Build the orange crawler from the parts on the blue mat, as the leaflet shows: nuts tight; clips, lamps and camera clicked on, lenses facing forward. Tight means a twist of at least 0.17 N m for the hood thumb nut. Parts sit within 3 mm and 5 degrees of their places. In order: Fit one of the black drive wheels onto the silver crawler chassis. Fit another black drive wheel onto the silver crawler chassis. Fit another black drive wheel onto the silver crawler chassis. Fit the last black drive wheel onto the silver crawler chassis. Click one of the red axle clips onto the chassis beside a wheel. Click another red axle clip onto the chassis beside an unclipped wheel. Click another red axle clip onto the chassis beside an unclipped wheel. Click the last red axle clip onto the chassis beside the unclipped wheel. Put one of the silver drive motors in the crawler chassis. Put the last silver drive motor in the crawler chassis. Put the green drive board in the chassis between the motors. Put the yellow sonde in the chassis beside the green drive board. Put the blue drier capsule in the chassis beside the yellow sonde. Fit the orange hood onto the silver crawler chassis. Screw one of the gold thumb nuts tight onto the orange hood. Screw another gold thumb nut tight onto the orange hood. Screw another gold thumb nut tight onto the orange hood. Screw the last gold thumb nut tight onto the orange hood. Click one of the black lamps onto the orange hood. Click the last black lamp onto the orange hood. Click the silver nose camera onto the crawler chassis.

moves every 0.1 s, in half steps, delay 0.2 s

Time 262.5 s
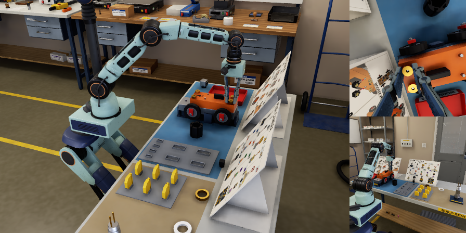C531 R561678584500600500411500546023e473599586

R501506504501612502500
R501506504500606500500
R500506506500566500500
R500506506500524500500
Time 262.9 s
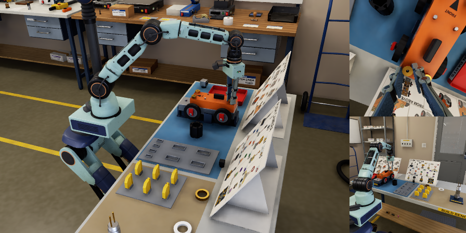C531 R561678583501600500475500597023e474599590

hold
hold
R500506506501500502510
R500506506501500502508
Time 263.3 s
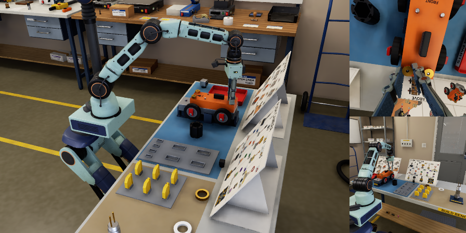C531 R561678583501600500495500600023e474599592

hold
R500500500
R500500500500490500500
R500500500500452500500
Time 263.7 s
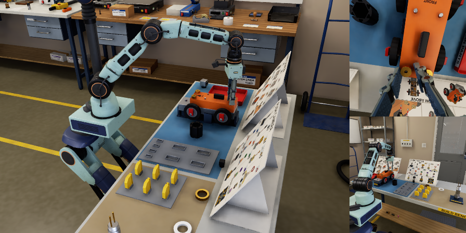C531 R562679584500600500495500600031e474599592

R500500500501410497500
R500500500501390497500
R499500498500386500500
R502500499500388500500
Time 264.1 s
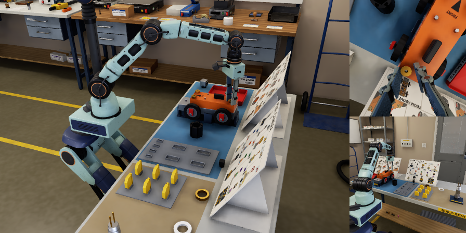C531 R562679584501600501452500588031e474599590

R502500499500386500500e498504473
R499500498499386498500
R499500498502386499500
R500500500502386499500
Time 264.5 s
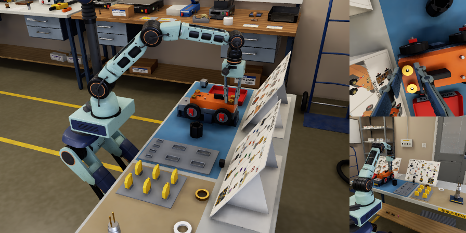C531 R562679584501600500401501511031e473599584

R500502500500388500500
R500500500499388498500
R500498500499388498500
R500500500500386500500
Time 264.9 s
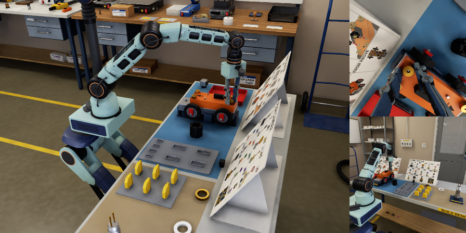C531 R562679584501600500426501433031e473600580

R500500500500388500500
R500500500500386500500e502510473
R499500498500386500500
R501502497500388500500
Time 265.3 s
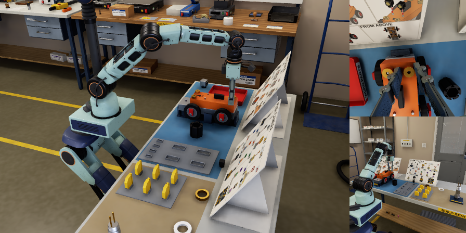C531 R562678584501600500502500400031e473601576

R500500500500386500500
R500500500500388500500
R499500498499386498500
R500500500499388498500
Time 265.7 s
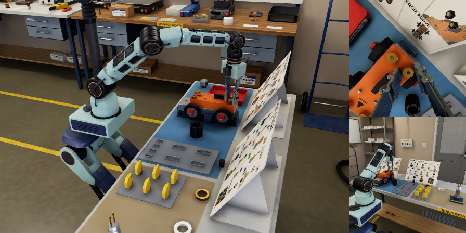C531 R562679584500600500577500436031e474604571

R500500500500388500500
R500500500500386500500e506518476
R500500500500388500500
R500500500500388500500
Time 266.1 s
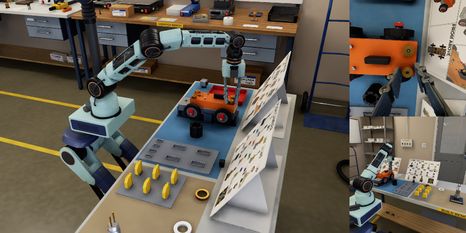C531 R562679584500600500600500505031e474605569

R502500499500386500500
R499500498500386500500
R499500498500388500500
R500500500499388498500e504518479
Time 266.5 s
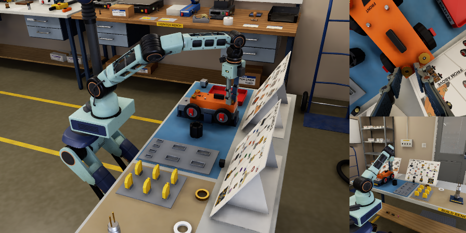C531 R562679584500600500562500579031e475608564

R500502500500396500469
R500500500500434500500
hold
hold
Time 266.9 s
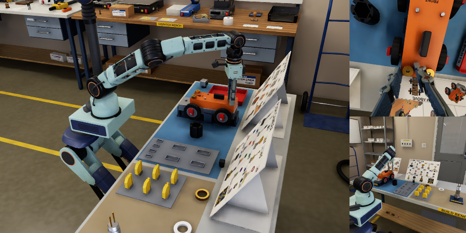C531 R562679584500600500486500599031e476612560

R500500500500500500500
hold
hold
hold
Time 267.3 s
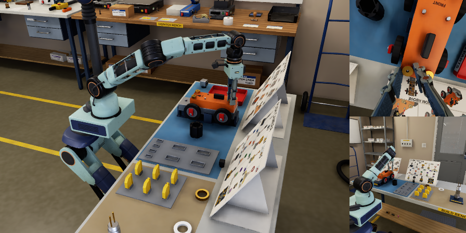C531 R562679584500600500484500599024e476612560

hold
hold
R500500500500548500500
R500500500500594500500
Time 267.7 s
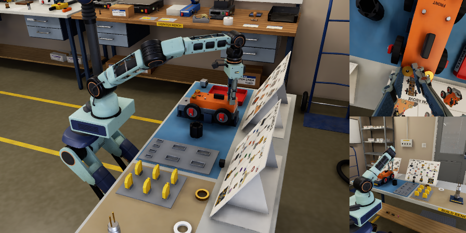C531 R562679584500600500484500599023e476612560

R500500500500610500500
R500500500500612500500
R501500502500612500500
R501500502500614500500e499488513
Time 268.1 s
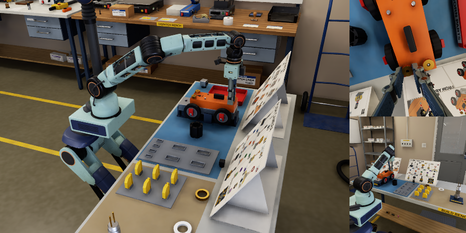C531 R562679584501600500557499582023e475609564

R501500504500612500500
R501500504500612500500
R501502504500612500500
R501502504500612500500
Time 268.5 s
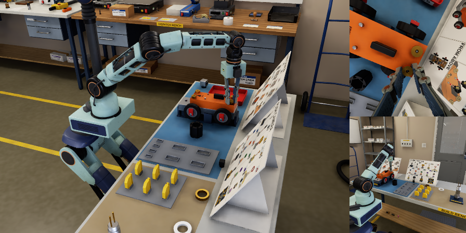C531 R561679584501600500599499511023e474606567

R504502505503612501500
R504502505503612501500
R504502505500612500500
R504502505500614500500e500494517
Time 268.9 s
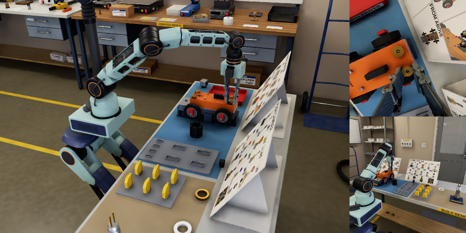C531 R561679583500600501574500433023e473603572

R504502505500612500500
R504502505500614500500
R506502504500612500500
R506502504500612500500
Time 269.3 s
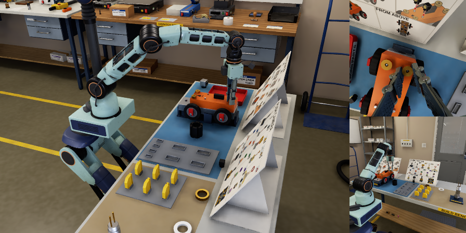C531 R561679584500600500498500400023e473601576

R505502502500612500500
R503502503500612500500
R503502503499614498500
R503502503500614500500e500496515
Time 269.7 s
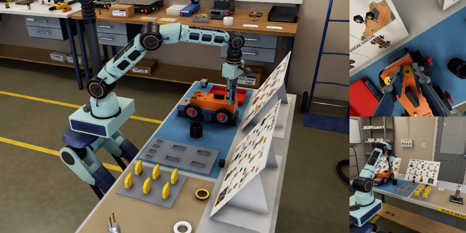C531 R561679584500600501424500435023e473600581

R503502503500612500500
R503504503500612500500
R503504503500614500500
R501504504501614502500
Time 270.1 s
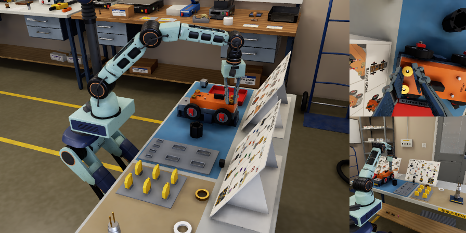C531 R561679584500600501400500503023e473599583

R501504504501612502500
R501504504499614503500
R501504504499612503500
R500504504501606502500
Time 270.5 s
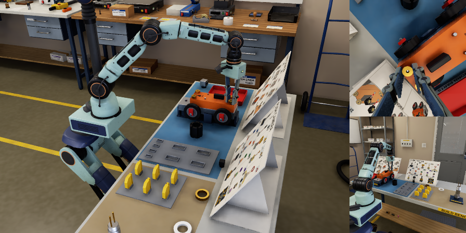C531 R562679584501600500445500583023e474599589

R500504504501566502500
hold
hold
hold
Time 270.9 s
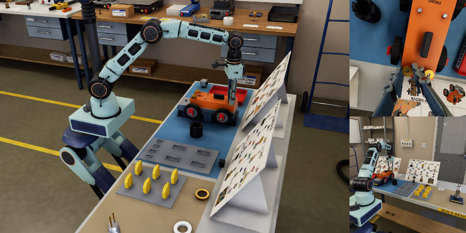C531 R562679583501600500493500600023e474599592

R500504506500500500510
R500504506500500500508
hold
hold
R500504500503472501500e500502485
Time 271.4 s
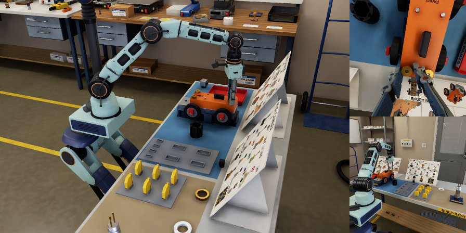C531 R562679584501600500494500600031e474599592

R500504500502428499500
R502504499500398500500
R500504500500386500500
R500502500500386500500
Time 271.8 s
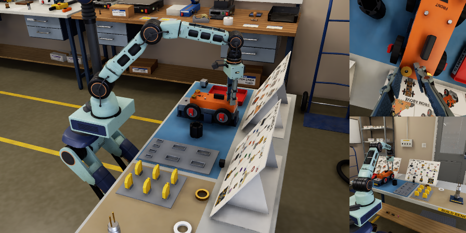C531 R561679584501600501460500592031e474599589

R500502500502388499500
R501502502502388499500
R500502500502386499500
R500502500499386498500e499504475
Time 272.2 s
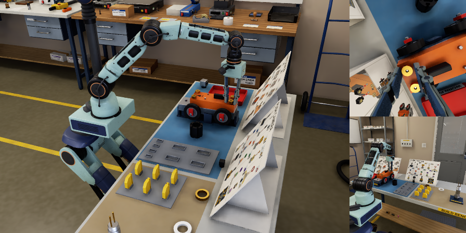C531 R561679584500600500405500531031e474599585

R501502497499388498500
R501502497500388500500
R501502497500388500500
R501502497499388498500
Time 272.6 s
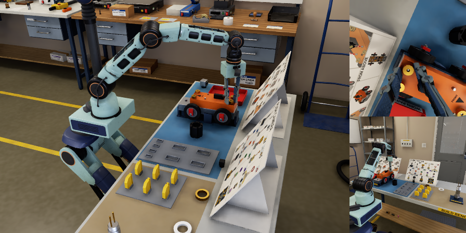C531 R561679584500600500414501448031e473600581

R500502500500388500500
R500502500500388500500
R502502499500388500500e500508474
R500502500500388500500
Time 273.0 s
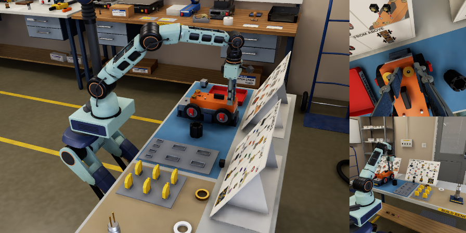C531 R561679584500600500472500404031e473601578

R502502499500388500500
R500502500502386499500
R500502500502386499500
R500502500500386500500
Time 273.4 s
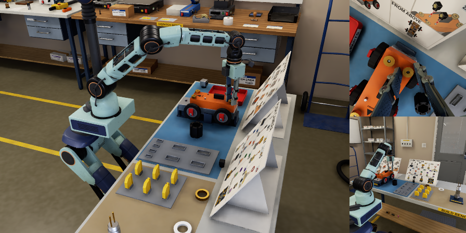C531 R562679584500600500561500421031e474603572

R500500500500388500500
R501500497500386500500e503516475
R502500499499386498500
R500500500499388498500
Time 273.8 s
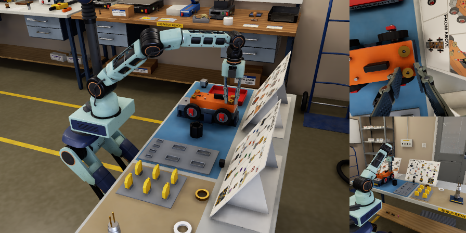C531 R561679584500600501600500494031e474606567

R500500500500386500500
R499500498500388500500
R500502500500388500500e503518480
R500500500500388500500
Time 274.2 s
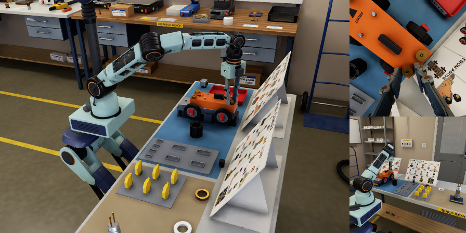C531 R562679584500600500570500571031e475608564

R502502499500388500500
R500500500500412500469
R499500498500456500500
hold
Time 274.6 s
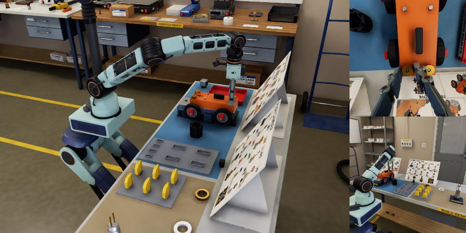C531 R562679584500600500495500600031e476612561

hold
hold
hold
hold
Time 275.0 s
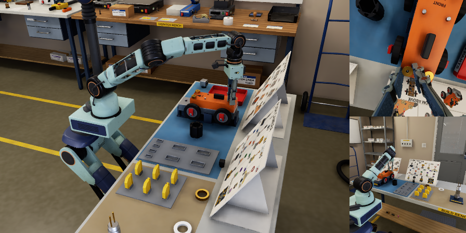C531 R562679584500600500484500599023e476612560

hold
R500500500500548500500
R500500500500594500500
R500500500500612500500e496488512
R500500500500612500500
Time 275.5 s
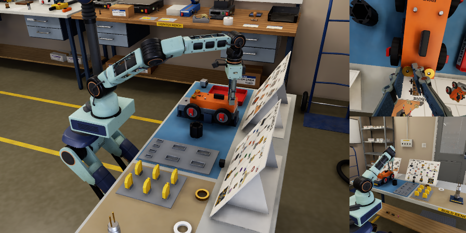C531 R562679584500600501519499598023e475610562

R501500502500612500500
R501500502500612500500
R501502502500612500500
R501502504500614500500
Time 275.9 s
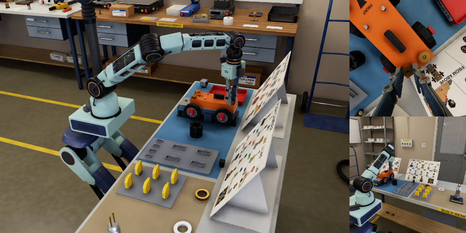C531 R561679584501600501580499560023e475608564

R501502504501614502500e500492517
R501502504501612502500
R504502505500612500500
R504502505500614500500
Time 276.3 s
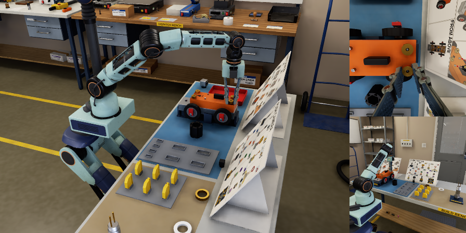C531 R561679584500600500595500469023e474605569

R504502505500612500500
R504502505500612500500
R504502505502612499500e500494515
R504502505502612499500
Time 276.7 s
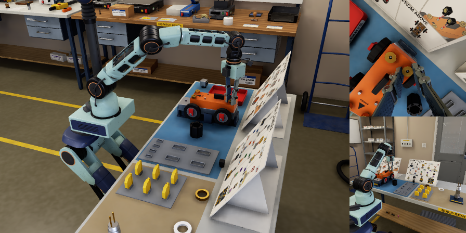C531 R561679584500600500539500408023e473602574

R503502503500614500500
R503502503500612500500
R503504503500614500500
R503504503500612500500
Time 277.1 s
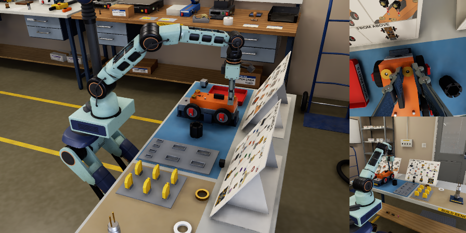C531 R561679584500600500466500406023e473601577

R503504503500612500500
R503504503500612500500e501498514
R503504503500612500500
R503504503500614500500
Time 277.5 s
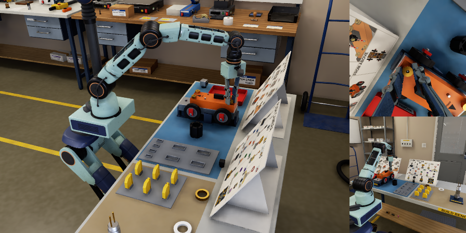C531 R561679584500600500404500473023e473600582

R501504504501612502500
R501504504501614502500
R501506504500612500500
R502506506501612502500
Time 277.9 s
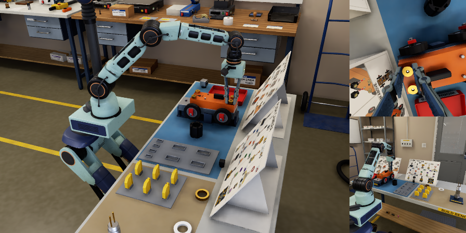C531 R561679584501600500416500555023e473599587

R502506506501614502500
R502506506501606502500
R502506506501566502500
hold
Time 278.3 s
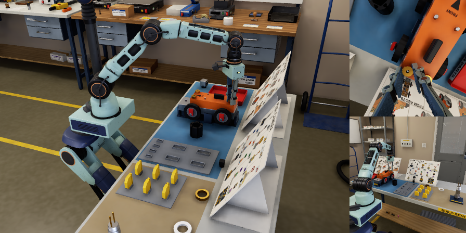C531 R561679583501600500484500599023e474599591

R500506506500504500500
hold
hold
R500506506503498501510
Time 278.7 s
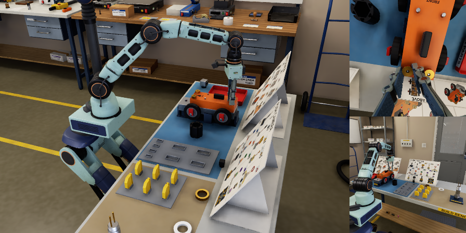C531 R561679583501600500495500600023e474599592

R500506506503498501508
R501506504
hold
R500506500500490500500
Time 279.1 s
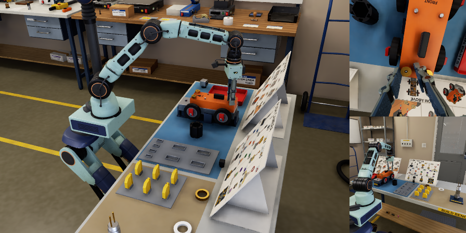C531 R561679584501600501494499600031e474599592

R500506500500452500500
R500506500500410500500e499500477
R502506499500388500500
R501506502502384499500
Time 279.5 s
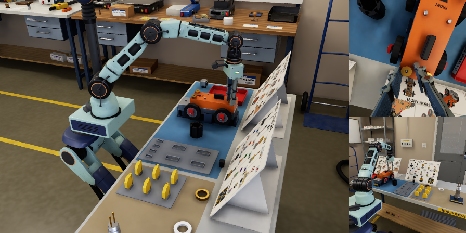C531 R561679584501600500462500592031e474599590

R501506504502386499500
R501506502500392500469
R500506500500434500500
R500506496500476500500
